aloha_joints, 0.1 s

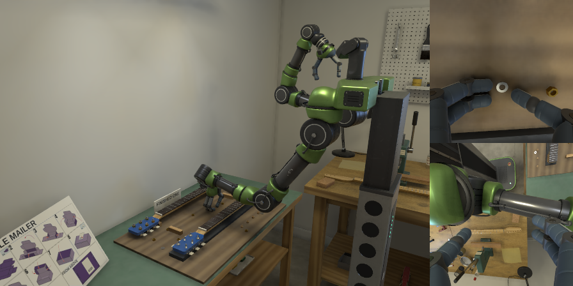R joints 14 93 114 9 104 -9, 222 -274 1547, -17 4 -98, 99 0 -17, 90, tips 0 -54 146, 12 53 147, -12 53 147. L joints -1 26 76 45 -101 96, 617 128 872, -1 -6 -100, -8 -99 6, 24, tips 0 21 130, 12 -20 130, -12 -20 130. Torso joints 636. Base. Camera -280 1441 1672, 54 -79 -27, -82 -57 1
[-0.015, 0.453, 1.327, 0.778, -1.766, 1.669, 0.19, 0.000, 0.021, 0.130, 0.012, -0.020, 0.130, -0.012, -0.020, 0.130, 0.246, 1.615, 1.993, 0.162, 1.813, -0.151, 0.71, 0.000, -0.054, 0.146, 0.012, 0.053, 0.147, -0.012, 0.053, 0.147, 0.636, 0.000, 0.000, 0.000]

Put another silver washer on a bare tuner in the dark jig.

[-0.015, 0.452, 1.329, 0.780, -1.766, 1.669, 0.17, 0.000, 0.019, 0.130, 0.012, -0.018, 0.131, -0.012, -0.018, 0.131, 0.247, 1.616, 1.993, 0.162, 1.813, -0.151, 0.71, 0.000, -0.054, 0.146, 0.012, 0.053, 0.147, -0.012, 0.053, 0.147, 0.636, 0.000, 0.000, 0.000]
